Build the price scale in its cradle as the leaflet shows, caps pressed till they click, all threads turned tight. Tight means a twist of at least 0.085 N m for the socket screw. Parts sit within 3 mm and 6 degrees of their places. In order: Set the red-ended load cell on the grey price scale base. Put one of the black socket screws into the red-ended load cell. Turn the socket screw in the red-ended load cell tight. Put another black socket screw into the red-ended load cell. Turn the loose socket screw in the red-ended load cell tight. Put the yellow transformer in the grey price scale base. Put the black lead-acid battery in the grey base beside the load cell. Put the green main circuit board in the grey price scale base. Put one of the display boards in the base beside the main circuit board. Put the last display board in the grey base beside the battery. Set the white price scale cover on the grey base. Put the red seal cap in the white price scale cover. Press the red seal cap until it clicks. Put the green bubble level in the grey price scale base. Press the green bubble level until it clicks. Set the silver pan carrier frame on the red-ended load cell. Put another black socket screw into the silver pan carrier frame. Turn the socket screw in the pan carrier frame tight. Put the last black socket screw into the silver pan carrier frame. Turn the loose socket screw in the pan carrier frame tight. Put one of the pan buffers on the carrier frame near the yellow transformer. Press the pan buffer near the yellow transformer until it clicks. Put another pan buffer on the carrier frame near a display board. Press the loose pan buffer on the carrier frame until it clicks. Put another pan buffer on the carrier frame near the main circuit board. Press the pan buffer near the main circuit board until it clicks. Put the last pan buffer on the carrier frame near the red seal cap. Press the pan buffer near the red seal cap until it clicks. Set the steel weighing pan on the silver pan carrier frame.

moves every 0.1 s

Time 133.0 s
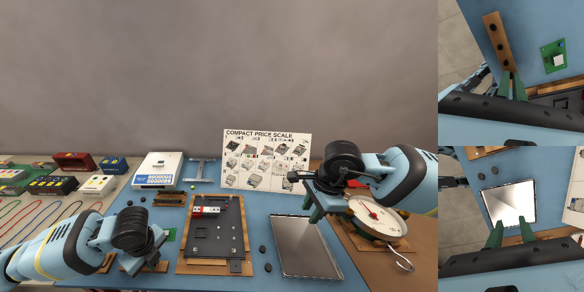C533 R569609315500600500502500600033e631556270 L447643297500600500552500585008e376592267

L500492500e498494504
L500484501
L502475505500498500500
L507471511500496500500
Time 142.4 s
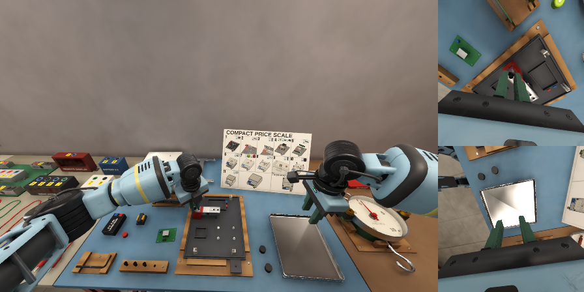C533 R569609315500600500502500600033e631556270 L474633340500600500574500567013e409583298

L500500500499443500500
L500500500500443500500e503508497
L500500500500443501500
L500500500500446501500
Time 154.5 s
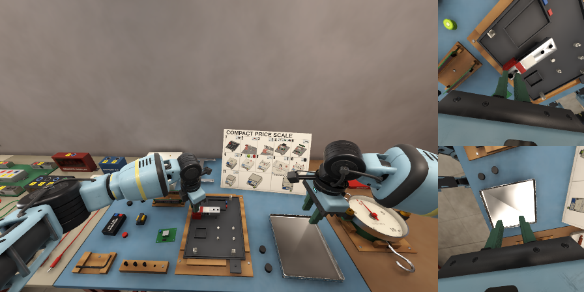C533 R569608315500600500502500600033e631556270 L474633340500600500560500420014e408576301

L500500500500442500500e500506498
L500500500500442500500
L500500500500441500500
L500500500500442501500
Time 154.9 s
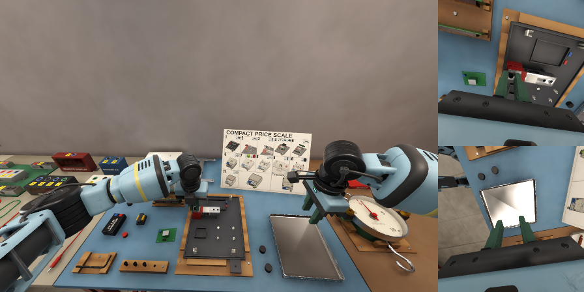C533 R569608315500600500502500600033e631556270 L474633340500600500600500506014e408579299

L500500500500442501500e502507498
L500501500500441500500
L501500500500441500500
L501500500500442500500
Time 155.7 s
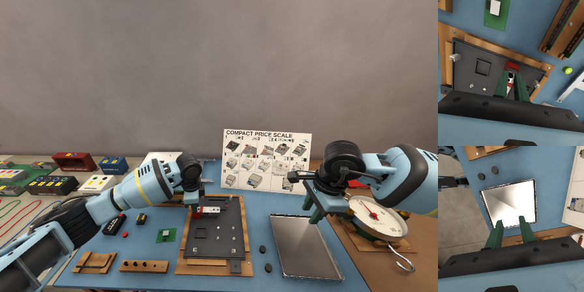C533 R569608315500600500502500600033e631556270 L474633340500600500489500599014e411588297

hold
hold
hold
L501500500500506500493
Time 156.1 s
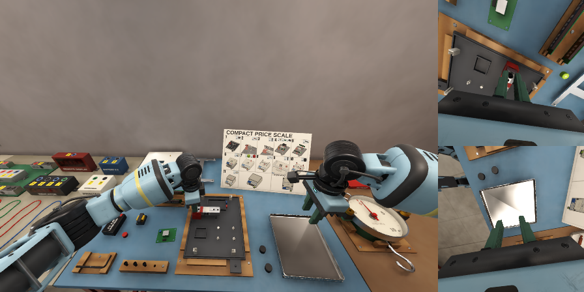C533 R569608315500600500502500600033e631556270 L474633340500600500479500598014e411588296

L501500500500514500500
L500500500500531500500
L500500500500547500500e496488504
L500500500500555500497
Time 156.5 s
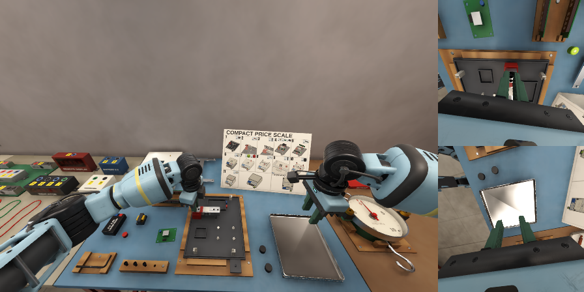C533 R569608315500600500502500600033e631556270 L474633340500600500532500595009e410586297

L500500500500556500500
L500500500500557500500
L500500500500556500500
L500500500500556500500e497489504
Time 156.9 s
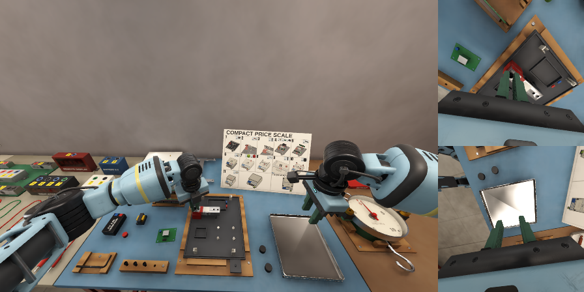C533 R569609315500600500502500600033e631556270 L474633340500600500588500548009e409582299

L500500500500556500500
L500500500500557500500
L500500500500556499500
L500500500500556499500
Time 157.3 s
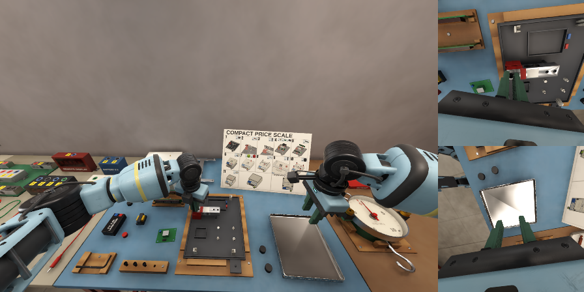C533 R569608315500600500502500600033e631556270 L474633340500600500590500457009e408578300

L500500500500557500500e499490503
L500500500500556500500
L500500500500557500500
L500500500500556500500
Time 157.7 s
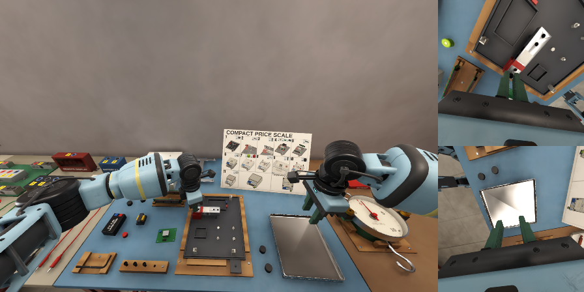C533 R569608315500600500502500600033e631556270 L474633340500600500528500404009e408575301

L500500500500556500500e500492502
L500500499500557500500
L500500499500557500500
L500500499500556499500
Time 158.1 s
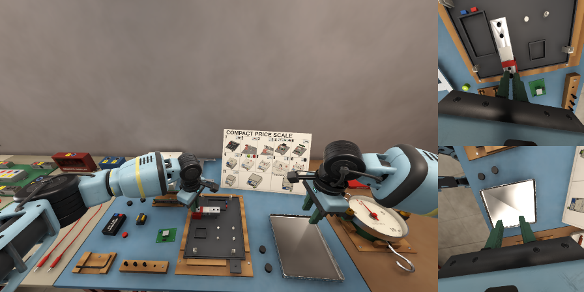C533 R569609315500600500502500600033e631556270 L474633340500600500447500415009e408572301

L500500499500556499500e499493502
L500500499500557500500
L500500499500557500500
L500500499500556500500
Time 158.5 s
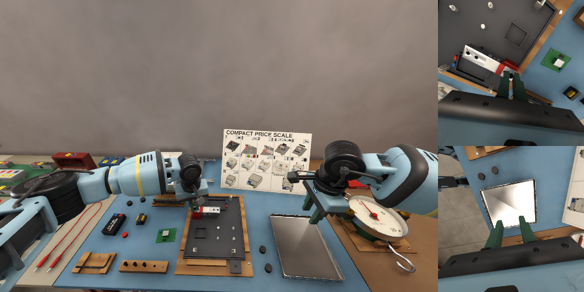C533 R569608315500600500502500600033e631556270 L474633340500600500401500483009e408569302

L500500499500556500500e501493501
L500500499500556500500
L500500499500554500500
L500500499499539500500
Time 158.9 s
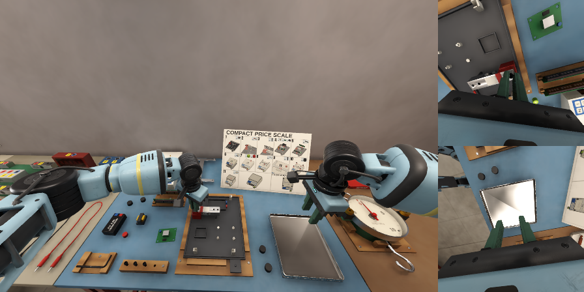C533 R569609315500600500502500600033e631556270 L474634340500600501419499558009e408567303

L500500499499518500505
L500500499500486500500
L500500500500458500500e498502500
L500499501500446500500
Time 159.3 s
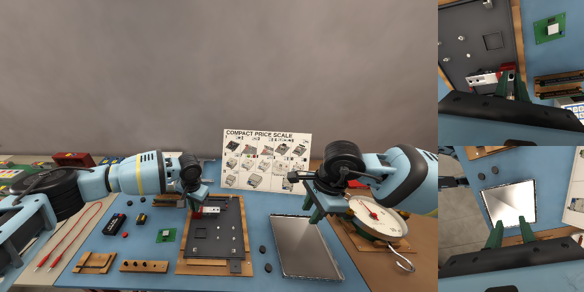C533 R569608315500600500502500600033e631556270 L474633340500600500405500530014e408568303

L500500500500444500500
L500499500500444500500
L500500500500443501500e501503499
L500500501500444501500
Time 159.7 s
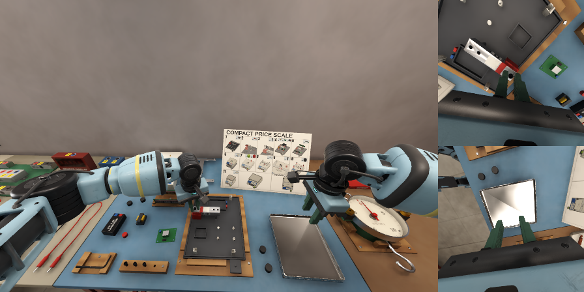C533 R569608315500600500502500600033e631556270 L474633340500600500414500450014e408570302

L500500500500444501500
L499501499500443500500
L500500500500444500500e500504499
L500500500500444500500
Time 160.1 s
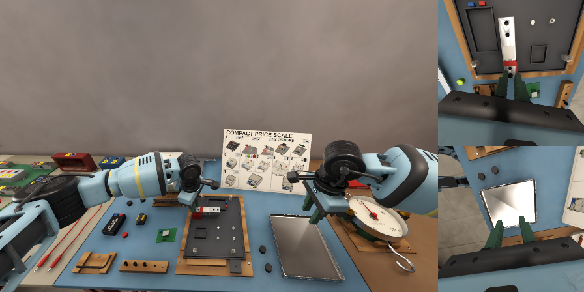C533 R569608315500600500502500600033e631556270 L474633340500600500480500402014e408572301

L501500500500447500500
L500500500500467500500
hold
hold
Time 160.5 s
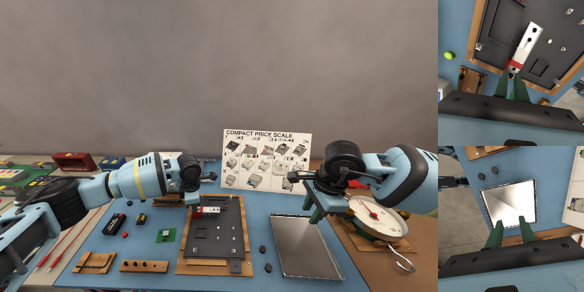C533 R569608315500600500502500600033e631556270 L474633340500600501520501402014e408574301

L500501500499500500500
hold
hold
L500500500500477501500
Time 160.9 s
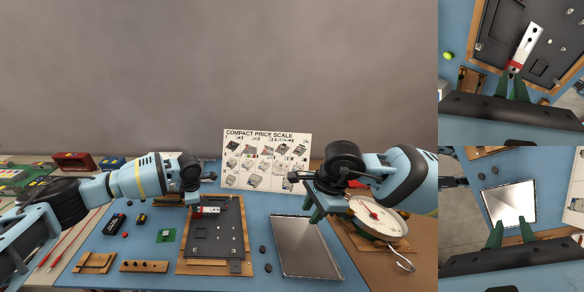C533 R569608315500600500502500600033e631556270 L474633340500600500523500403014e408574301

L500500500500453501500e500503499
L500500500500444500500
L500499500500444500500
L500500499500443500500
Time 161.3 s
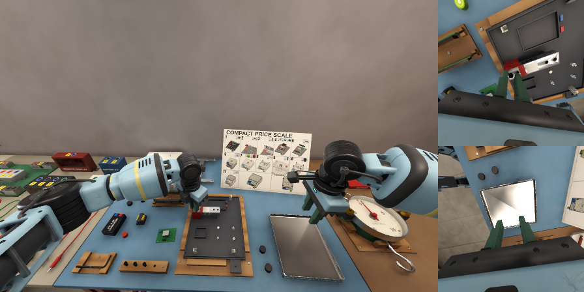C533 R569608315500600500502500600033e631556270 L474633340500600500587500451014e408576300

L500500500500443501500
L500500500500444501500e501506498
L500500500500444500500
L500500500500443500500
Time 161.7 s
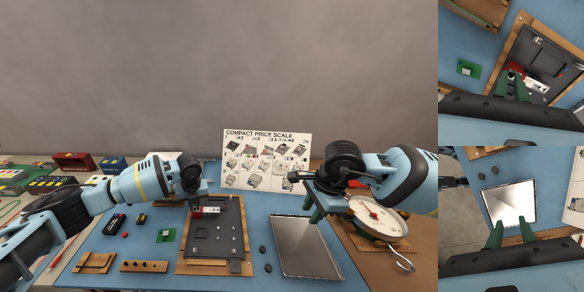C533 R569608315500600500502500600033e631556270 L474633340500600500594500533014e409580299

L500501500500444500500e502508498
L501500501500445500500
L501500500500444500500
L500500500500443501500
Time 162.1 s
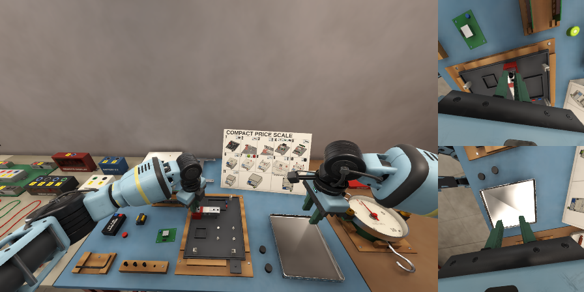C533 R569608315500600500502500600033e631556270 L474633340500600500539500592014e410584298

L500500500500446500500e503508497
L500500500500461500500
L499500500500483500486
L500500500500514500500
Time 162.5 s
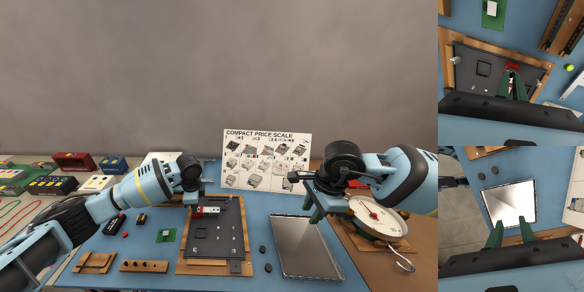C533 R569608315500600500502500600033e631556270 L474633340500600500497500600008e411587297

L500500500500542500500
L500500500500554500500
L500500500500556500500e497488504
L500500500500556500500
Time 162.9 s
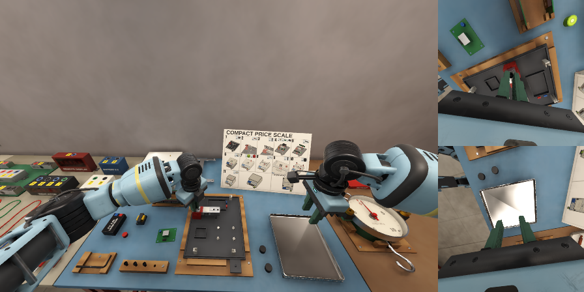C533 R569608315500600500502500600033e631556270 L474633340500600500569500572008e410583298

L500500500500556500500
L500500500500555500500
L500500500500557499500e497490503
L500500500500556499500
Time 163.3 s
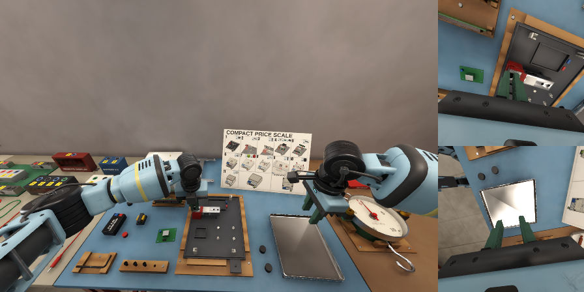C533 R569609315500600500502500600033e631556270 L474633340500600500600500497008e409579299

L500500500500556500500
L500500500500556500500
L500500500500556500500e499491503
L500500500500557500500
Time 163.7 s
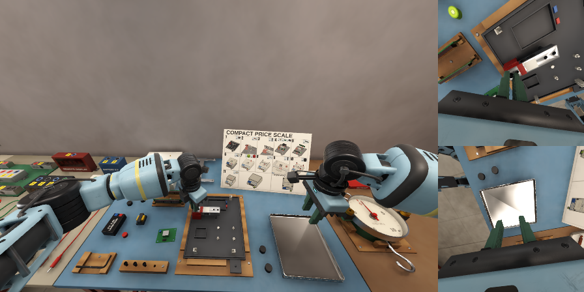C533 R569608315500600500502500600033e631556270 L474633340500600500565500424008e408576300

L500500500500557499500
L500500500500556499500
L500500500500556500500e499492502
L500500500500557500500
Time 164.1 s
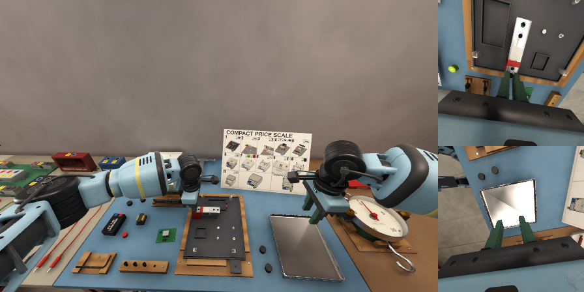C533 R569608315500600500502500600033e631556270 L474633340500600500486500401008e408573301

L500500500500556500500
L500500500500557499500
L500500499500557499500e500492501
L500500499500556499500
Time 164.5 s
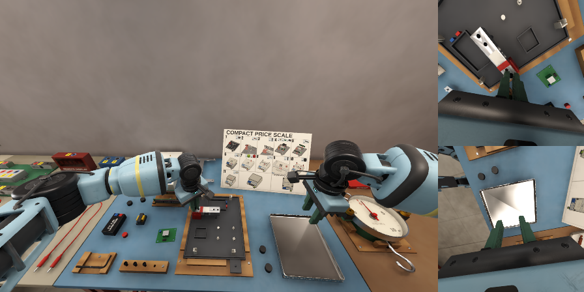C533 R569608315500600500502500600033e631556270 L474633340500600500417500444008e408570302

L500500499500556500500
L500500499500557500500
L500500500500553500500
L500500500500533500500
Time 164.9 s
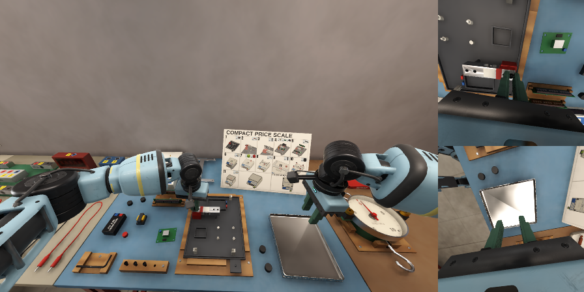C533 R569609315500600500502500600033e631556270 L474633340499600500402500518009e408569303

L500500500500512500500
hold
hold
L500500500500515500500e500496501
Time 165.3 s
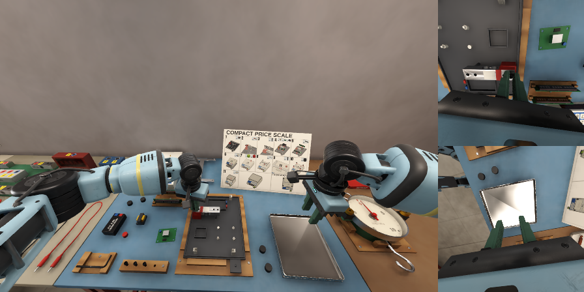C533 R569609315500600500502500600033e631556270 L474633340500600500403500525008e408569302

L500500500500529499500
L500500500500535499500
L500500500500533500500
L501500500500521500500
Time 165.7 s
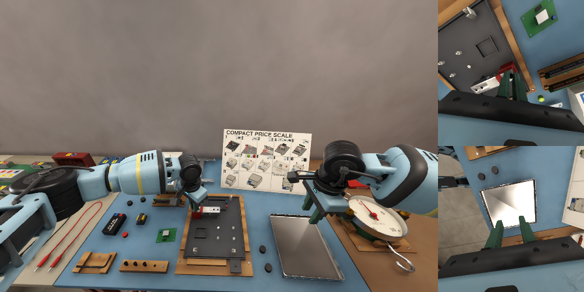C533 R569609315500600500502500600033e631556270 L474633340499600500426499567008e408567303

hold
hold
hold
L500500500500500500510
L500500500500500500506
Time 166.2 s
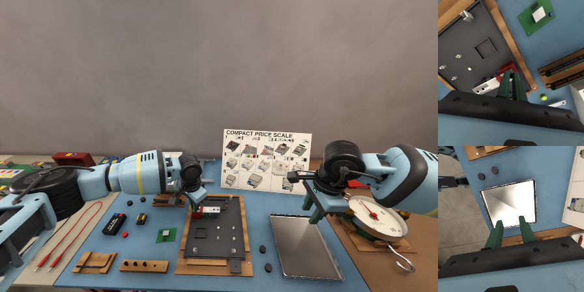C533 R569609315500600500502500600033e631556270 L474633340499600500427500569008e408567303

hold
hold
hold
hold
hold
